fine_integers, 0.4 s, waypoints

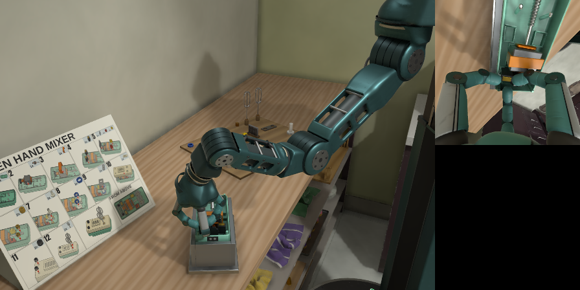R 566 256 97, -12 -5 -99, -94 32 10, 18, tips 0 -21 136, 16 9 136, -10 6 132. Base. Camera 511 1020 702, 2 -89 -45, -100 -2 -1
56633,25643,9685,17641,-24434,-393,1764,0,-2129,13598,1567,905,13636,-1038,599,13232,0,0,0

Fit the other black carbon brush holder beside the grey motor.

56629,25657,9474,17603,-24375,-471,1987,0,-2291,13606,1712,952,13637,-1188,699,13232,-3,0,2
